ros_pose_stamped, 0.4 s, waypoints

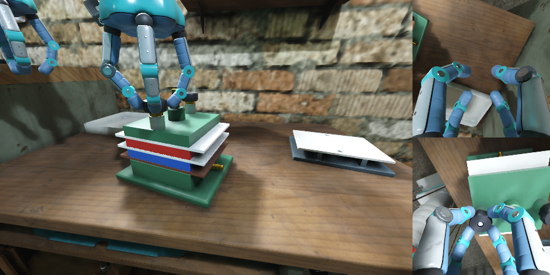R 366 120 139, 0 0 -100, 44 -90 0, 28, tips 0 -21 123, 20 0 123, 0 21 123, -22 0 124. L 391 360 181, -1 0 -100, -91 42 1, 41, tips 0 27 123, 27 0 123, 0 -27 123, -27 0 123. Base. Head 10 22. Camera 171 16 170, 91 16 -37, 18 -98 0
right_pose: {position: {x: 0.3661, y: 0.1195, z: 0.1391}, orientation: {x: -0.975, y: -0.223, z: -0.001, w: 0.001}}
right_gripper: {position: 0.0280}
right_thumb: {thumb_x: 0.0000, thumb_y: -0.0205, thumb_z: 0.1234}
right_index: {index_x: 0.0202, index_y: 0.0000, index_z: 0.1232}
right_middle: {middle_x: 0.0000, middle_y: 0.0209, middle_z: 0.1234}
right_ring: {ring_x: -0.0216, ring_y: 0.0000, ring_z: 0.1236}
left_pose: {position: {x: 0.3911, y: 0.3602, z: 0.1814}, orientation: {x: 0.537, y: -0.844, z: -0.002, w: 0.004}}
left_gripper: {position: 0.0412}
left_thumb: {thumb_x: 0.0000, thumb_y: 0.0274, thumb_z: 0.1229}
left_index: {index_x: 0.0271, index_y: 0.0000, index_z: 0.1228}
left_middle: {middle_x: 0.0000, middle_y: -0.0272, middle_z: 0.1229}
left_ring: {ring_x: -0.0274, ring_y: 0.0000, ring_z: 0.1230}
base: {forward: 0.0000, left: 0.0000, turn_left: 0.000}
head: {pan: 0.176, tilt: 0.383}

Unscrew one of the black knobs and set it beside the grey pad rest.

right_pose: {position: {x: 0.3663, y: 0.1194, z: 0.1377}, orientation: {x: -0.877, y: -0.480, z: 0.000, w: 0.002}}
right_gripper: {position: 0.0090}
right_thumb: {thumb_x: 0.0000, thumb_y: -0.0034, thumb_z: 0.1133}
right_index: {index_x: -0.0042, index_y: 0.0000, index_z: 0.1087}
right_middle: {middle_x: 0.0000, middle_y: -0.0038, middle_z: 0.1092}
right_ring: {ring_x: 0.0045, ring_y: 0.0000, ring_z: 0.1077}
left_pose: {position: {x: 0.3912, y: 0.3602, z: 0.1812}, orientation: {x: 0.536, y: -0.844, z: -0.002, w: 0.004}}
left_gripper: {position: 0.0414}
left_thumb: {thumb_x: 0.0000, thumb_y: 0.0276, thumb_z: 0.1230}
left_index: {index_x: 0.0275, index_y: 0.0000, index_z: 0.1229}
left_middle: {middle_x: 0.0000, middle_y: -0.0276, middle_z: 0.1230}
left_ring: {ring_x: -0.0273, ring_y: 0.0000, ring_z: 0.1230}
